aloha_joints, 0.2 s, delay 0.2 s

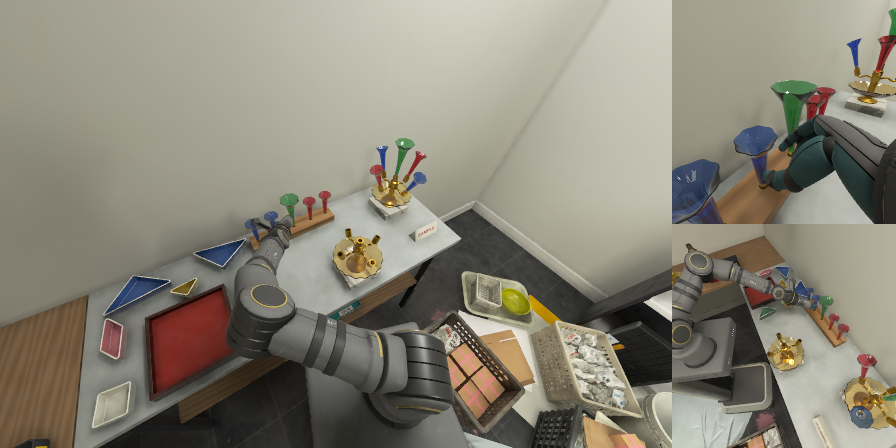R joints -71 69 -55 93 37 1 90, 624 255 106, 55 43 -71, 62 -79 0, 20, tips 13 17 105, 13 62 106, 5 37 62. Torso joints 579. Camera 36 183 768, 63 -16 -76, -21 -98 3
[-1.247, 1.198, -0.964, 1.619, 0.650, 0.021, 1.565, 0.25, 0.013, 0.017, 0.105, 0.013, 0.062, 0.106, 0.005, 0.037, 0.062, 0.579]

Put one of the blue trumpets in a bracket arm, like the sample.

[-1.224, 1.311, -0.982, 1.502, 0.684, 0.053, 1.613, 0.16, 0.013, 0.023, 0.105, 0.013, 0.056, 0.106, 0.005, 0.037, 0.063, 0.579]
